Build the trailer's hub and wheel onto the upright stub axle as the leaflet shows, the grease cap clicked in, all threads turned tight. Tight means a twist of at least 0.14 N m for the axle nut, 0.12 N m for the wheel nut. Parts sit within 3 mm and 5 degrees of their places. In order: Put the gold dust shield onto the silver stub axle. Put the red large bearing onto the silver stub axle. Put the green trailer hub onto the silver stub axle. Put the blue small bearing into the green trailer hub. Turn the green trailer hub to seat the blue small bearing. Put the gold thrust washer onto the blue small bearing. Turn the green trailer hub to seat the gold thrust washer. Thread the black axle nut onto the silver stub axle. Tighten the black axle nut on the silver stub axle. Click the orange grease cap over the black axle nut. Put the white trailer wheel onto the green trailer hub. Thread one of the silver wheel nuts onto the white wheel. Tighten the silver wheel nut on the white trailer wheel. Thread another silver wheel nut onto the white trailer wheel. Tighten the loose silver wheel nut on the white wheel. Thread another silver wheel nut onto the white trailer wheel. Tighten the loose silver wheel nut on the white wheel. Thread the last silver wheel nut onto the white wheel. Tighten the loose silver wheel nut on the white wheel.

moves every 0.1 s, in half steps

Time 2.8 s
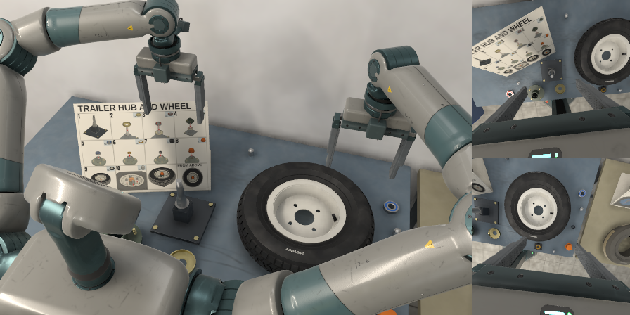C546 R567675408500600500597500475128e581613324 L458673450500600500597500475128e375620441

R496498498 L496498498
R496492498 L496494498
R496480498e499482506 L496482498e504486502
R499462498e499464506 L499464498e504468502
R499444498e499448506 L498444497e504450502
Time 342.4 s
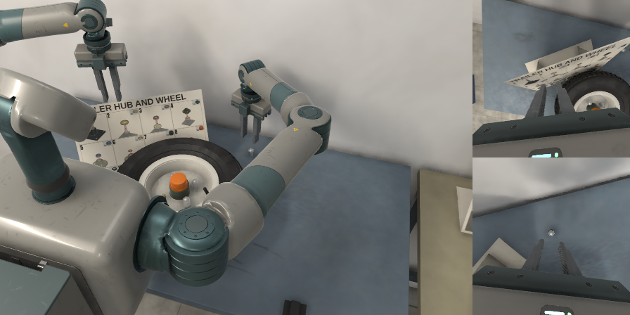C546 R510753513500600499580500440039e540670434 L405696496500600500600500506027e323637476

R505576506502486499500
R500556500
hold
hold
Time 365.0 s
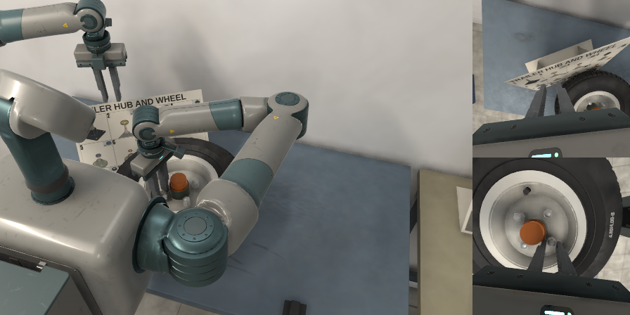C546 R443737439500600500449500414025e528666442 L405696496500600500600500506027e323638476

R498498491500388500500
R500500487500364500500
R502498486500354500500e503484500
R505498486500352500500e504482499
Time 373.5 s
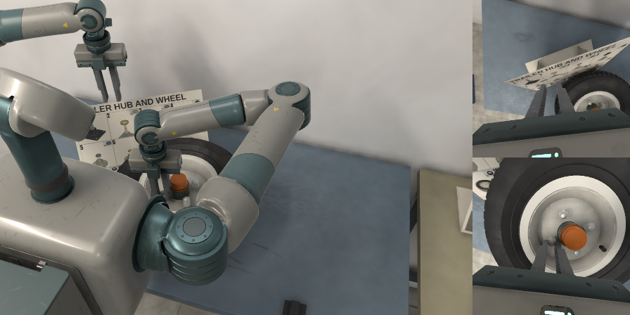C546 R445737436500600501600500491018e528659442 L405696496500600500600500506027e323637476

R493498500500628500500
R492498503500642500500
R494498505500646500500e498514501
R496498505500648500500
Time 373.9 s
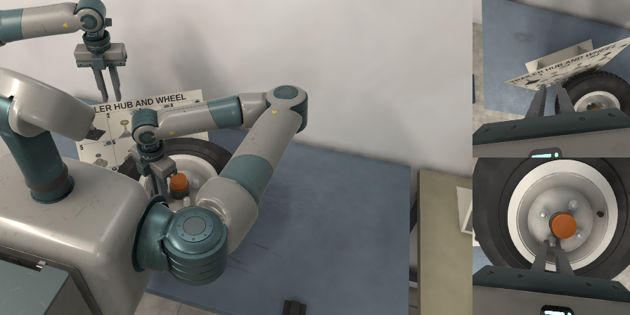C546 R444737437501600500567500426018e527662443 L405696496500600500600500506027e323637476

R498498507500650500500
R499498506500650500500
R502498506500648500500
R504498505500640500500
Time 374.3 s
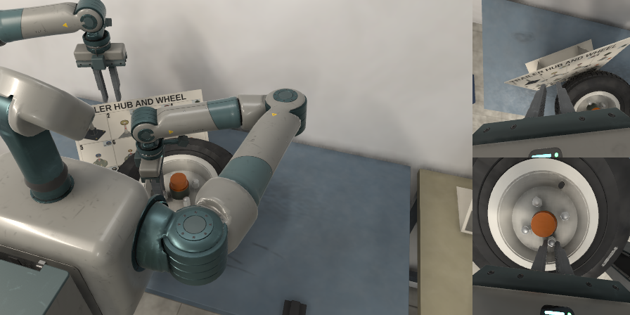C546 R443737438500600500500500400018e527665442 L405697496500600500600500506027e323637476

R504498502500602500500e505512496
R504498499500558500500
R502498496
hold
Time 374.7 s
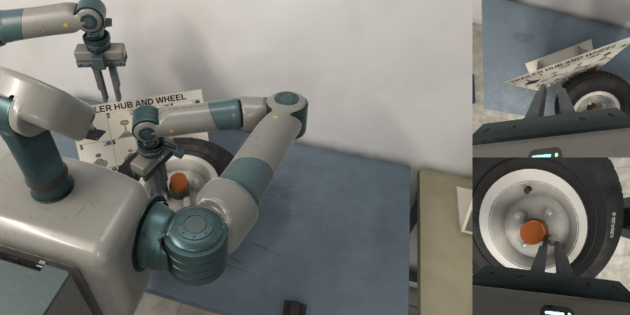C546 R443737439500600500448500415018e527666442 L405696496500600500600500506027e323637476

hold
hold
R501498494500498500510
R501498494500498500507
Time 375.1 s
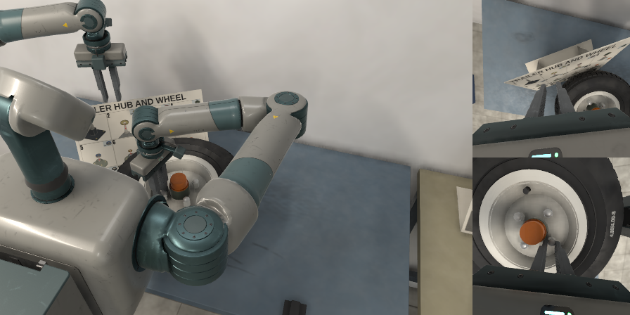C546 R443737439500600500447500415027e527666442 L405696496500600500600500506027e323637476

hold
hold
R500500497500476500500
R501500494500430500500
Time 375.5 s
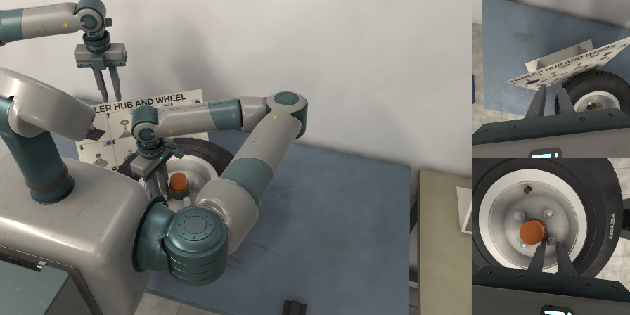C546 R443737439501600500453500412025e527666442 L405696496500600500600500506027e323637476

R500498490500388500500
R500498487500364500500e501480502
R502498486500356500500
R503498488500352500500
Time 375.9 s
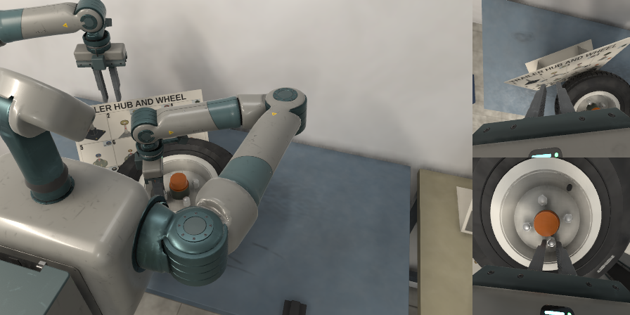C546 R443737437501600500525500403025e527663443 L405696496500600500600500506027e323638476

R506498488498352501500
R507498490498350501500
R510498490500352500500e509484496
R510498493500352500500e508478497
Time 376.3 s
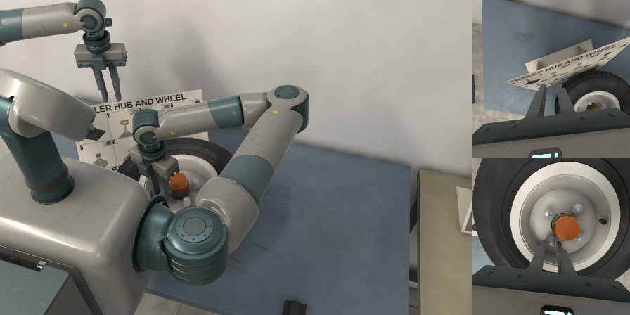C546 R444737436500600500583500445025e528661442 L405696496500600500600500506027e323638476

R508498494500376500500
R506498495500420500500
R505498496500462500475
hold
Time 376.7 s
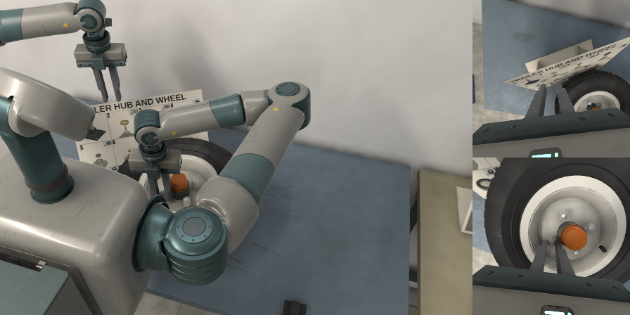C546 R445737436500600500600500497018e528659442 L405696496500600500600500506027e323637476

hold
R500500497
R499500498500526500500
R496500498500570500500
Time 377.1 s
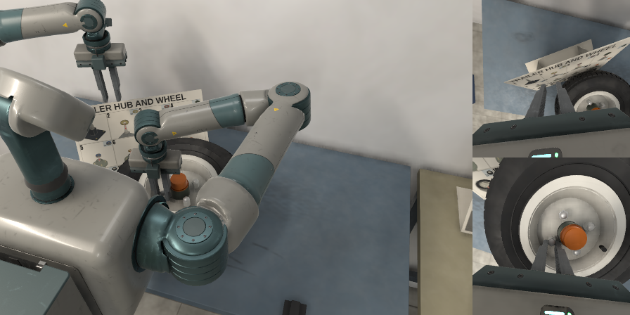C546 R445737436500600500600500495018e528659442 L405696496500600500600500506027e323637476

R493500500500612500500
R491500502500636500500
R492500503500646500500e494516502
R495500506500648500500e496514501
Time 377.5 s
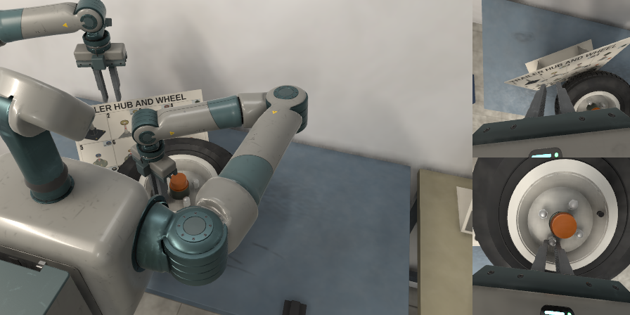C546 R444737436500600500567500426018e527662442 L405696496500600500600500506027e323637476

R498500507500648500500e502516499
R499500506500648500500
R502500506500648500500
R505500506500650500500
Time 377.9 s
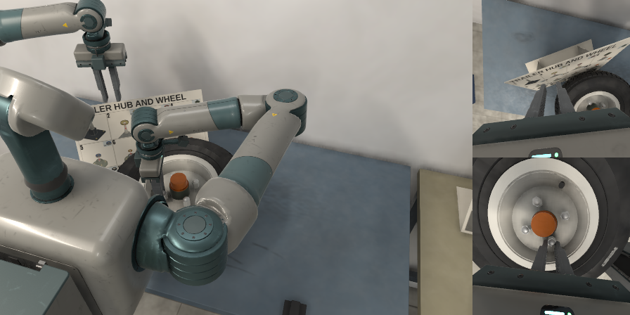C546 R443737438500600500490500400018e527664442 L405697496500600500600500506027e323637476

R505500504500624500500e505510496
R504500499500580500500
R503500498500538500510
R504500495500512500507
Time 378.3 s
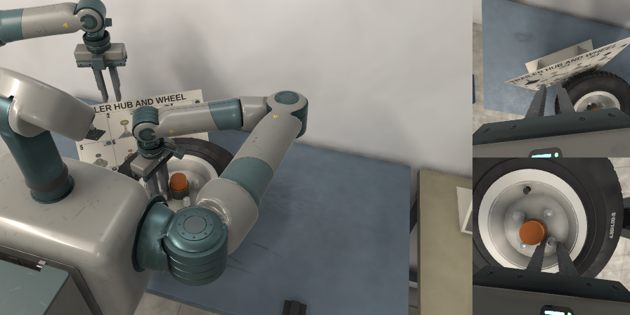C546 R443738439500600500448500415028e527665442 L405696496500600500600500506027e323637476

hold
hold
R500498497500474500500
R498498494500430500500
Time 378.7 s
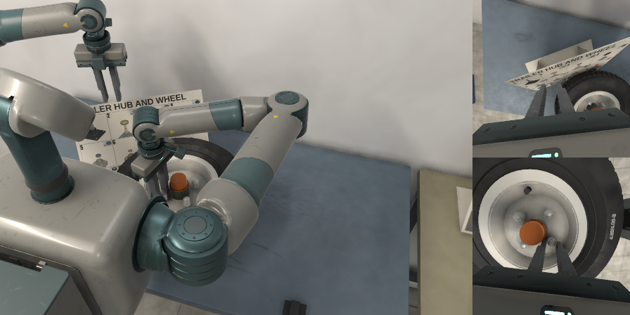C546 R444738439500600500453500412025e528665442 L405696496500600500600500506027e323637476

R497498490500388500500
R498498487500364500500
R502498486500356500500
R505498486500352500500e504480499
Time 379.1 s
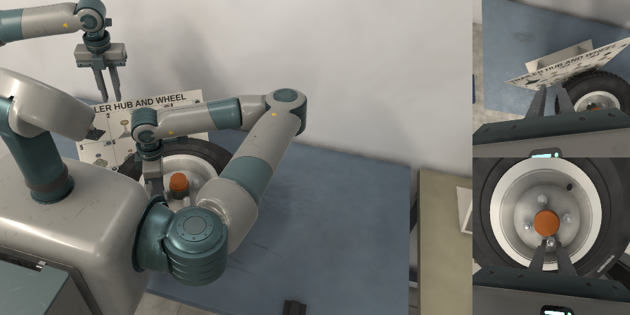C546 R443738437500600500515500401025e527664443 L405696496500600500600500506027e323637476

R506498488500352500500
R507498490500352500500
R508498491500352500500
R511498494500352500500
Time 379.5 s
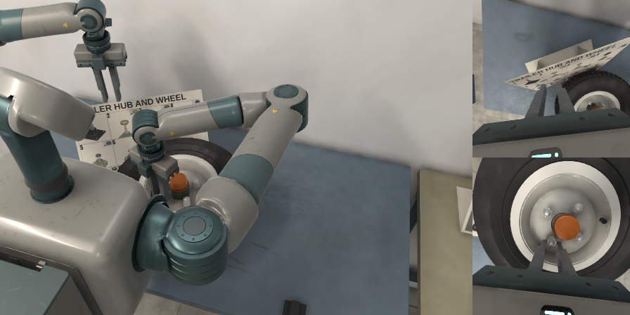C546 R444737436500600500588500453025e527661442 L405696496500600500600500506027e323637476

R511498494500376500500
R508498497500420500500
hold
hold
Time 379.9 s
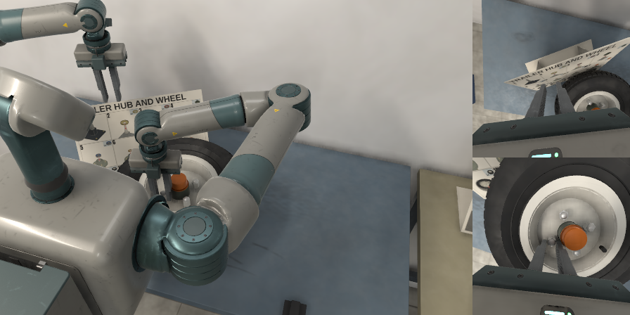C546 R445737436500600500600500496025e529659442 L405696496500600500600500506027e323637476

hold
hold
R500500497500500500475
hold
hold
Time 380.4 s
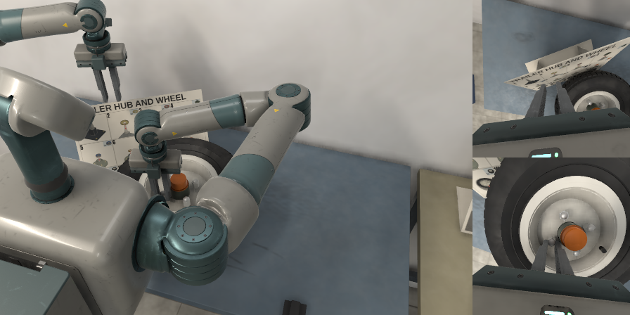C546 R445737436500600500600500497018e529659442 L405696496500600500600500506027e323637476

hold
R499500496500508500500
R498500497500546500500e498498501
R493500498500592500500
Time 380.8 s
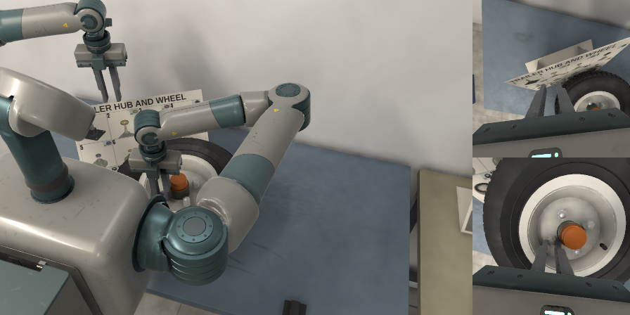C546 R445737436500600500599500485018e528659442 L405697496500600500600500506027e323637476

R493500500500626500500
R491500502500642500500
R492500503500646500500
R495500504500648500500
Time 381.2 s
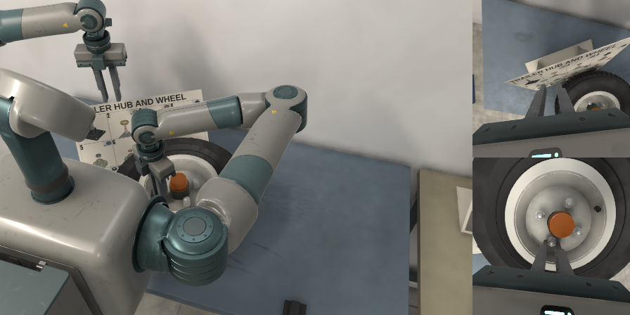C546 R443738437501600500559500420018e527662443 L405696496500600500600500506027e323638476

R498500507500650500500
R499500506500650500500e503516498
R502500506500650500500
R504500505500640500500
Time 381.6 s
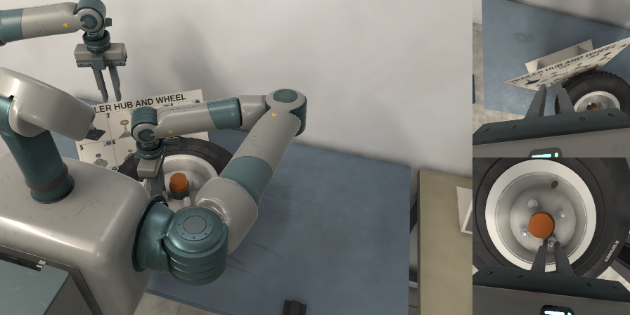C546 R443738438501600500480500402018e527664443 L405696496500600500600500506027e323637476

R504500502500602500500
R503500498500558500510
R502498496500522500507
hold
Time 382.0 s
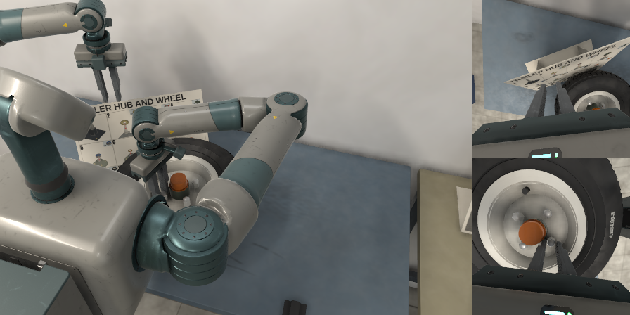C546 R443738439500600499447500415025e527666442 L405696496500600500600500506027e323637476

R502498499
R502498499500492500500
R501500494500454500500
R498498491500408500500
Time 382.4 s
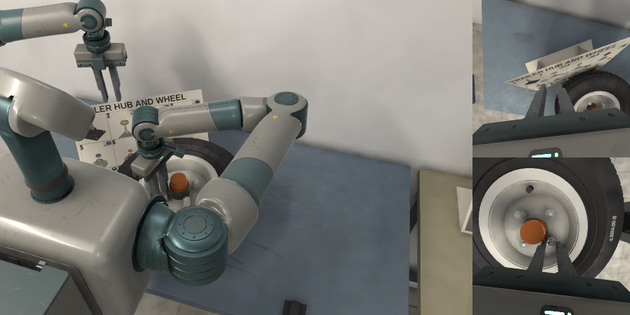C546 R443738439501600499453500412025e527666442 L405696496500600500600500506027e323637476

R499498488501372502500e498482501
R500498487501358502500
R503498488500354500500
R506498488500352500500
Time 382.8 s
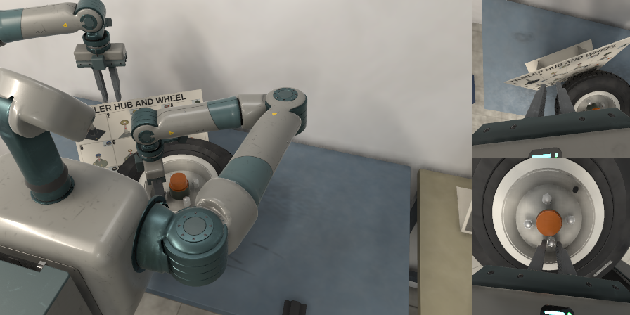C546 R443738437500600500535500406025e527663443 L405696496500600500600500506027e323638476

R507498490500352500500
R509500488500352500500e512482496
R510500493500352500500
R510498493500358500500
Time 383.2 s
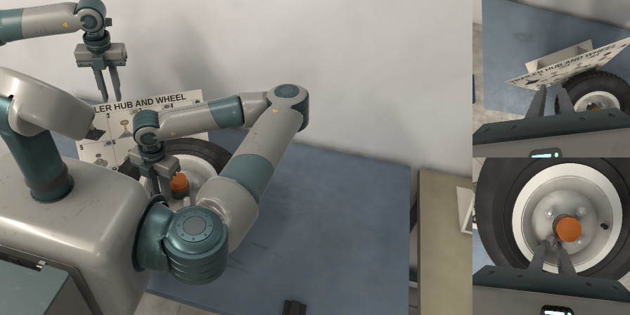C546 R444738436500600500593500463025e528660442 L405696496500600500600500506027e323637476

R508498494500398500500
R505498496500442500475
hold
hold
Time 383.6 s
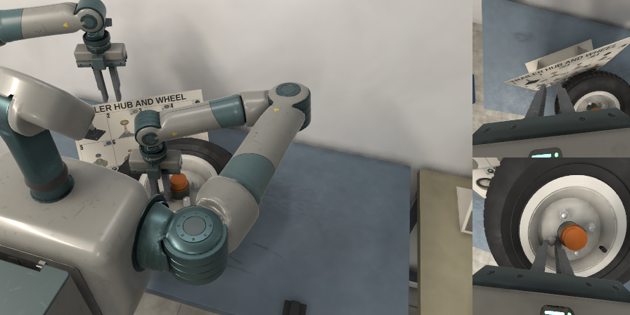C546 R445738436500600500600500497018e529659442 L405696496500600500600500506027e323637476

hold
R499498498500508500500
R497498500500548500500
R494498499500592500500
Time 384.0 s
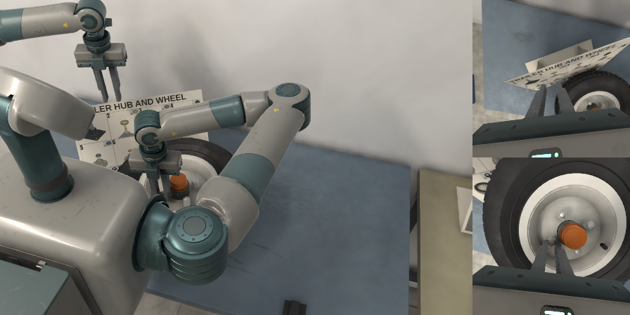C546 R445738436500600500600500491018e528659442 L405696496500600500600500506027e323637476

R493500500500626500500e494516502
R492500503500642500500
R494500505500646500500
R496500505500648500500e500516500
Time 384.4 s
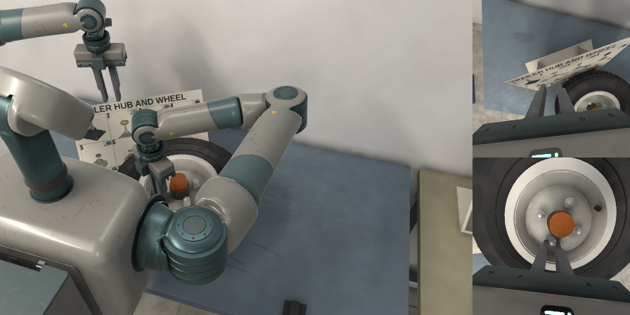C546 R443738437500600500559500419018e527662442 L404696496500600500600500506027e323637476

R498500507500648500500
R500500507500650500500
R505500506500650500500
R506500505500642500500
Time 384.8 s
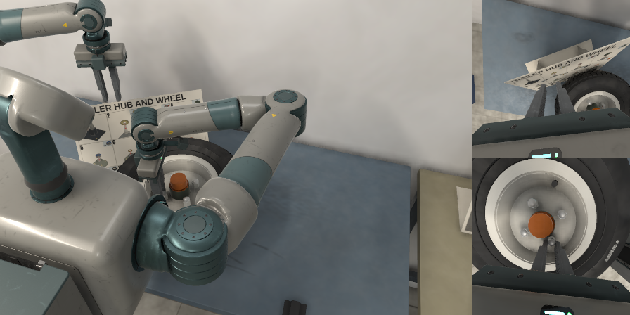C546 R443738439500600500480500402018e527665442 L405696496500600500600500506027e323637476

R506500501500602500500
Re503506498
R504498495500522500500
hold
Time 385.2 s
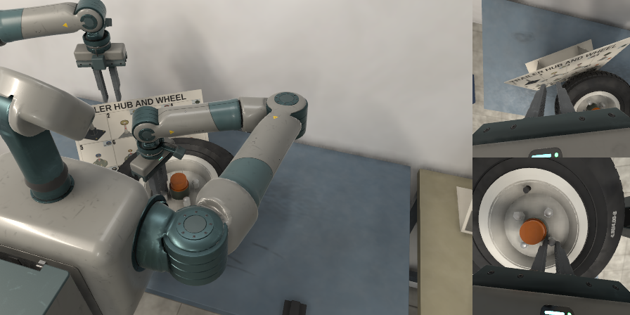C546 R443738439500600500447500415018e527666442 L405696496500600500600500506027e323637476

hold
hold
hold
R502498493497498500510
R502498493497498500507
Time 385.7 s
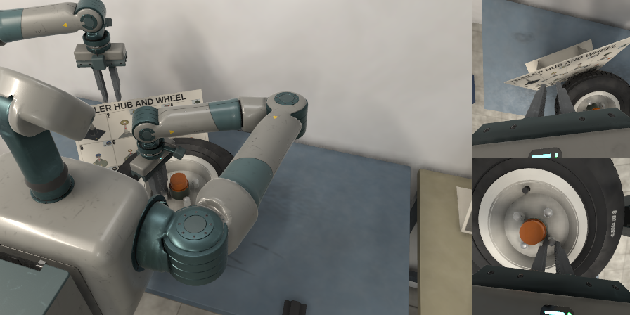C546 R443738439500600500447500415027e527666442 L405696496500600500600500506027e323637476

hold
hold
R500500497500474500500
R500500493500430500500
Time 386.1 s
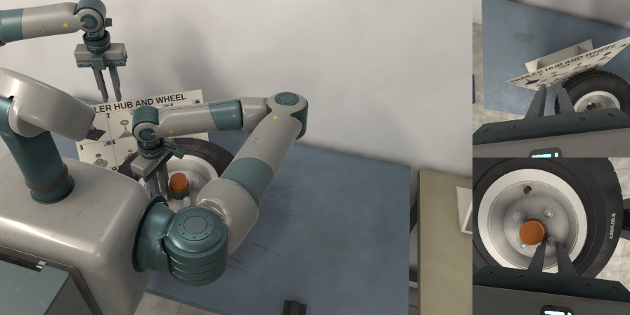C546 R443738439500600499450499414025e527666442 L405696496500600500600500506027e323637476

R500500490501388502500
R500498487501364502500e496482501
R502498486501356502500e500480500
R503498488500352500500e498478501
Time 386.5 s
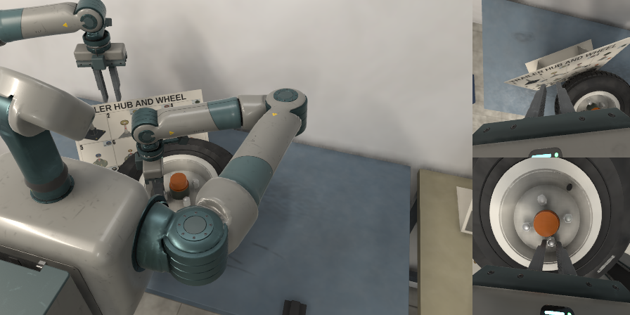C546 R443738437500600500525500403025e527664442 L405696496500600500600500506027e323637476

R506498488500352500500e502482499
R507498490500352500500e506480498
R510498490500352500500
R511500492500352500500
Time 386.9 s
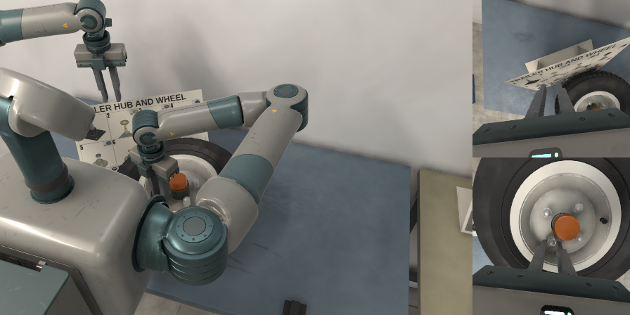C546 R444738436500600500589500454025e527660442 L405697496500600500600500506027e323638476

R511498494500376500500
R506498495500420500500
R503498498500462500475
hold
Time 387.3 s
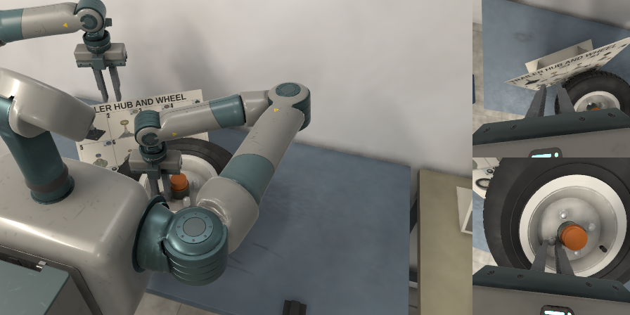C546 R445738436500600500600500497018e528659442 L405696496500600500600500506027e323638476

hold
hold
R499498498500526500500
R494498499500570500500
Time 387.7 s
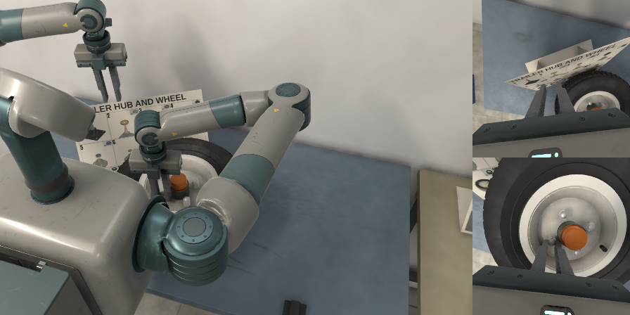C546 R445738436500600500600500491018e528659442 L405696496500600500600500506027e323638476

R493498500500612500500
R491500502500636500500e497514502
R494500505500646500500
R495500506500648500500
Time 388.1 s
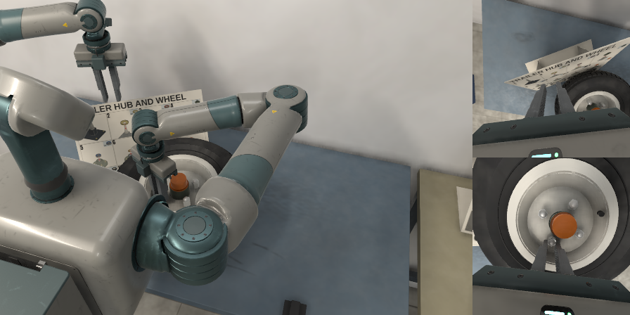C546 R443738436500600500567500426018e527661443 L405696496500600500600500506027e323637476

R498500507500648500500
R500500507500648500500
R502500506500648500500e503514498
R505500506500650500500
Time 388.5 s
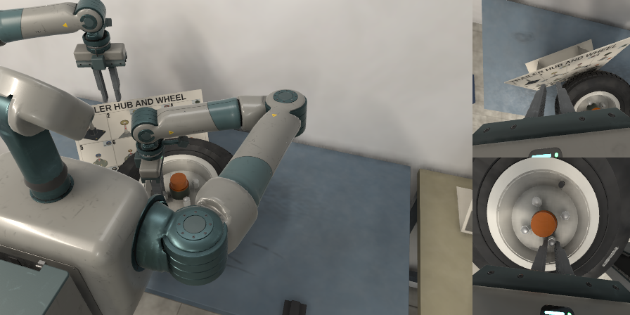C546 R443738438500600500490500400018e527665442 L405697496500600500600500506027e323637476

R505500504500624500500
R506498501500580500500
R505498496500538500510
R504498495500512500507
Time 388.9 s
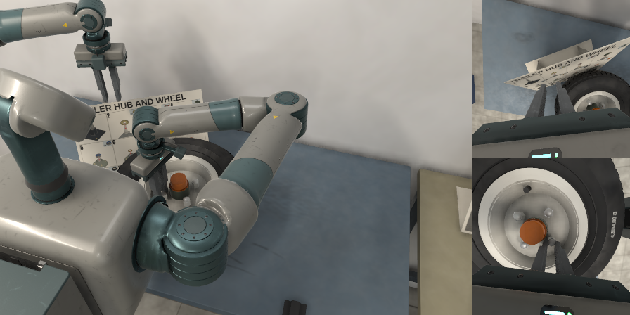C546 R443738439500600500448500415028e527666442 L405696496500600500600500506027e323638476

hold
hold
R500500497500478500500
R501500494500442500500
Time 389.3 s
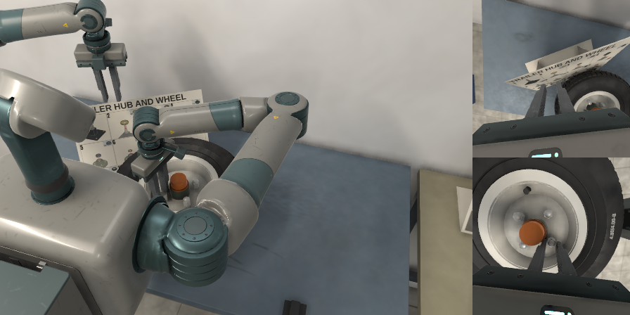C546 R444738439500600500452500412025e528666442 L405696496500600500600500506027e323638476

R503500490500408500500
R504498489500386500500
R506498491500378500500
R507498492500376500500e506482498
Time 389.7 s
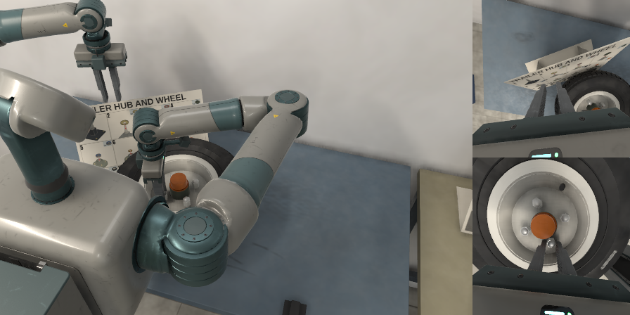C546 R444738438500600500512500401025e528665442 L405696496500600500600500506027e323638476

R506498495500398500500
R505498496500434500500
R502498496500470500475
hold
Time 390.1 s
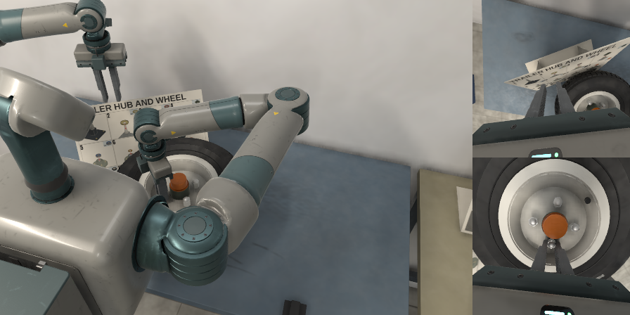C546 R445738438501600500547500412019e528662442 L405697496500600500600500506027e323637476

hold
R502498496
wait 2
R502498496500534500500
R500498497500568500500
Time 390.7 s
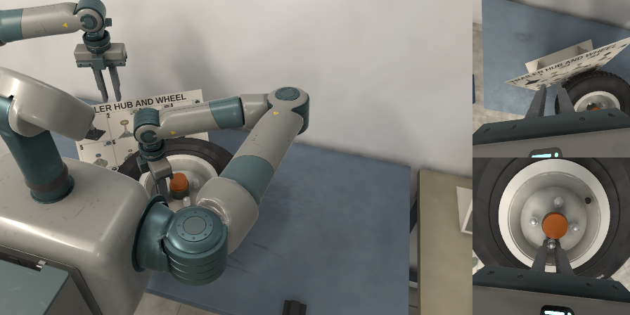C546 R445738438500600500547500412018e528662442 L405696496500600500600500506027e323637476

R502498499500596500500
R502498499500602500500
R502498499500578500500
R502498496
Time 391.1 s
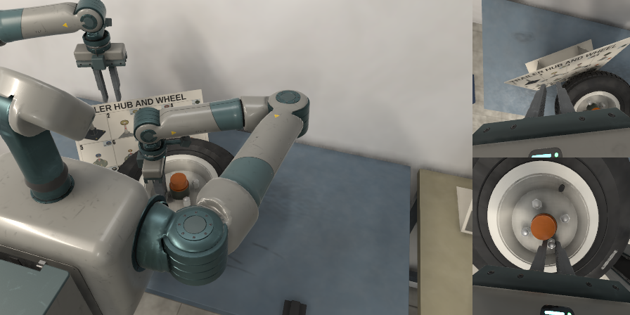C546 R444738438500600500502500400020e528665442 L405696496500600500600500506027e323637476

hold
hold
hold
hold
R502498496500502500510
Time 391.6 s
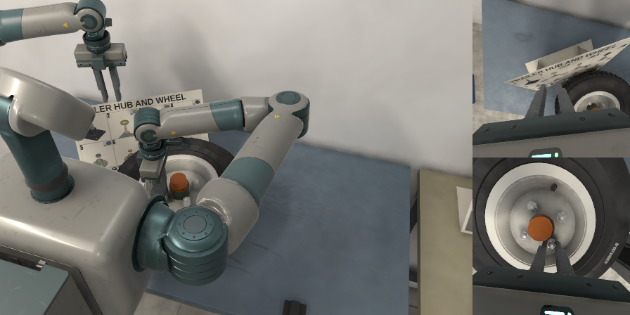C546 R444738438500600500489500401021e528665442 L405696496500600500600500506027e323637476

R502498496500502500506
hold
hold
R500488497
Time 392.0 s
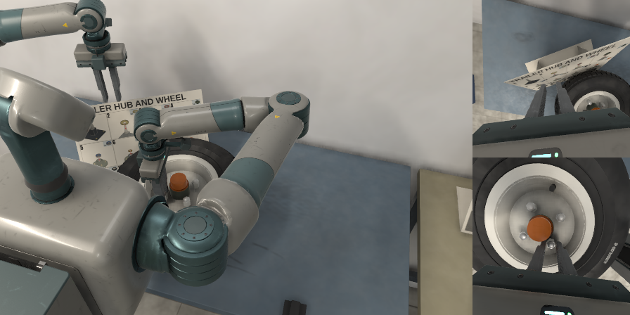C546 R445738438500600500489500401027e528665442 L405696496500600500600500506027e323637476

R500468497
R500440497e501452502
R500418497
R510406497500500500507
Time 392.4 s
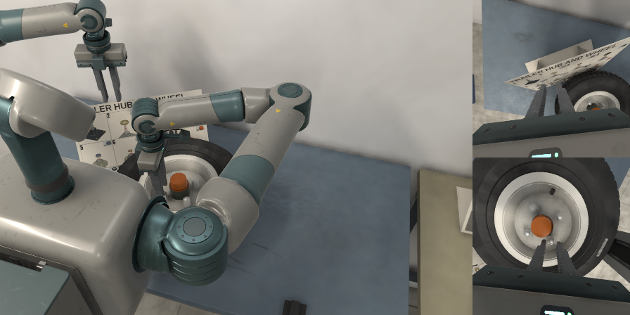C546 R445730438500600500489500401027e528659442 L405697496500600500600500506027e323638476

R525402496
R551404494500500500508
R578406494
R600412493500500500508
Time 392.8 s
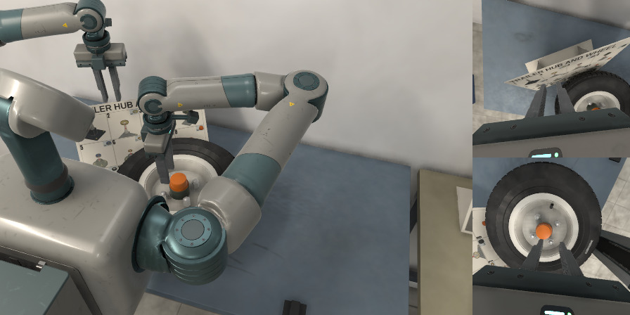C546 R451715438500600500489500401042e535648438 L405696496500600500600500506027e323638476

R614418492
R624428492499500498509e612464406
R630436493e611472397
R631446492499500498508
